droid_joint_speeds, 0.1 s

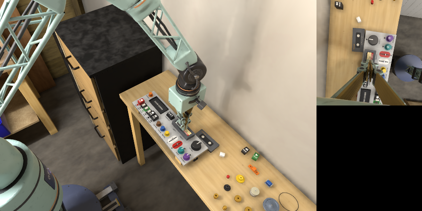R joints 15 40 110 0 31 -106, 733 -183 83, -1 0 -100, -100 -3 1, 0. Torso joints 164. Base. Camera 331 -625 947, 33 54 -78, 84 -55 -2

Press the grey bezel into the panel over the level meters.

[0.00, 0.00, 0.00, 0.00, 0.00, 0.00, 0.97, 0.000, 0.000, 0.000, 0.00]
